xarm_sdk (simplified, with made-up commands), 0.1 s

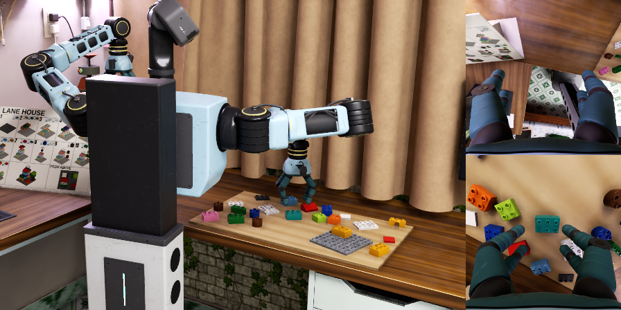R 461 -257 821, -1 -1 -100, -46 89 0, 55, tips 19 -36 131, 19 36 131, -19 35 131, -19 -35 131. L 453 350 1106, 0 0 -100, 0 -100 0, 112, tips 19 66 131, 19 -66 131, -19 -66 131, -19 66 131. Base. Camera -1283 -651 1453, 91 32 -27, 33 -94 1
right.set_servo_cartesian([461.1, -257.3, 821.1, -179.9, -0.8, -152.6])
right.set_gripper_position(421)
right.move_thumb(18.8, -35.6, 131.2)
right.move_index(18.6, 35.9, 131.4)
right.move_middle(-18.6, 35.5, 130.9)
right.move_ring(-18.6, -35.1, 131.3)
left.set_servo_cartesian([452.6, 350.0, 1105.6, 180.0, 0.1, 0.0])
left.set_gripper_position(850)
left.move_thumb(18.6, 66.1, 131.1)
left.move_index(18.6, -66.1, 131.0)
left.move_middle(-18.6, -66.1, 131.0)
left.move_ring(-18.6, 66.1, 131.0)
base.move(0.0, 0.0, 0.0)

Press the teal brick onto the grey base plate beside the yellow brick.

right.set_servo_cartesian([467.2, -247.2, 805.0, -180.0, -0.4, -154.7])
right.set_gripper_position(420)
right.move_thumb(18.8, -36.2, 130.7)
right.move_index(18.6, 35.8, 131.5)
right.move_middle(-18.6, 35.5, 131.6)
right.move_ring(-18.6, -35.2, 131.3)
left.set_servo_cartesian([452.5, 349.9, 1105.4, 179.9, 0.1, 0.0])
base.move(-0.1, -0.1, 0.0)
